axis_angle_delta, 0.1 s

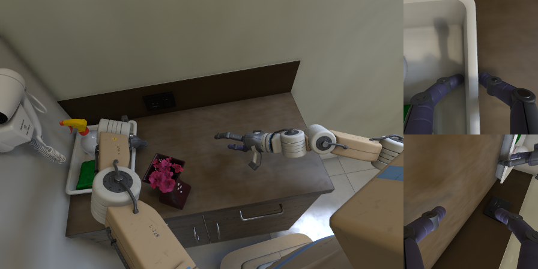R 504 118 79, 54 70 -48, 10 51 85, 68, tips 0 -43 146, 0 42 147. L 617 439 28, 40 -1 -92, -16 -99 -6, 18, tips 0 18 146, 0 -17 146. Camera 73 250 843, 53 -7 -84, -25 -96 -8

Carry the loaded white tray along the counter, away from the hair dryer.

right position: 0.0 0.0 0.0; gripper: 6.9; thumb: 0.0 0.0 0.0; index: 0.0 0.0 0.0
left position: 0.0 0.0 0.0; gripper: 2.0; thumb: 0.0 0.1 0.0; index: 0.0 -0.1 0.0
